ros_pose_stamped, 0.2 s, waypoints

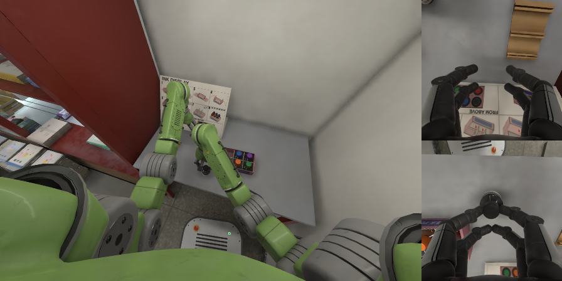R 403 71 62, 0 0 -100, 13 99 0, 22, tips 18 -20 146, 18 19 146, -18 7 142, -18 -7 142. L 564 205 112, 0 0 -100, 13 99 0, 47, tips 19 32 147, 18 -32 147, -18 -32 147, -18 32 147. Base. Camera 105 11 721, 56 7 -82, 13 -99 0
right_pose: {position: {x: 0.4035, y: 0.0706, z: 0.0617}, orientation: {x: 0.067, y: 0.998, z: -0.002, w: 0.000}}
right_gripper: {position: 0.0224}
right_thumb: {thumb_x: 0.0182, thumb_y: -0.0197, thumb_z: 0.1458}
right_index: {index_x: 0.0184, index_y: 0.0187, index_z: 0.1459}
right_middle: {middle_x: -0.0184, middle_y: 0.0067, middle_z: 0.1419}
right_ring: {ring_x: -0.0184, ring_y: -0.0073, ring_z: 0.1417}
left_pose: {position: {x: 0.5636, y: 0.2055, z: 0.1119}, orientation: {x: -0.066, y: -0.998, z: -0.002, w: 0.001}}
left_gripper: {position: 0.0474}
left_thumb: {thumb_x: 0.0186, thumb_y: 0.0316, thumb_z: 0.1467}
left_index: {index_x: 0.0184, index_y: -0.0318, index_z: 0.1468}
left_middle: {middle_x: -0.0184, middle_y: -0.0321, middle_z: 0.1465}
left_ring: {ring_x: -0.0184, ring_y: 0.0321, ring_z: 0.1466}
base: {forward: 0.0000, left: 0.0000, turn_left: 0.000}

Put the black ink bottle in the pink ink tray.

right_pose: {position: {x: 0.4034, y: 0.0705, z: 0.0620}, orientation: {x: 0.067, y: 0.998, z: -0.001, w: 0.000}}
right_gripper: {position: 0.0076}
right_thumb: {thumb_x: 0.0182, thumb_y: -0.0076, thumb_z: 0.1418}
right_index: {index_x: 0.0184, index_y: 0.0029, index_z: 0.1399}
right_middle: {middle_x: -0.0184, middle_y: 0.0042, middle_z: 0.1409}
right_ring: {ring_x: -0.0184, ring_y: -0.0033, ring_z: 0.1407}
left_pose: {position: {x: 0.5635, y: 0.2054, z: 0.1120}, orientation: {x: -0.066, y: -0.998, z: -0.003, w: 0.001}}
left_thumb: {thumb_x: 0.0186, thumb_y: 0.0317, thumb_z: 0.1467}
left_index: {index_x: 0.0184, index_y: -0.0319, index_z: 0.1468}
left_middle: {middle_x: -0.0184, middle_y: -0.0322, middle_z: 0.1465}
left_ring: {ring_x: -0.0184, ring_y: 0.0325, ring_z: 0.1465}
base: {forward: 0.0000, left: -0.0001, turn_left: 0.000}
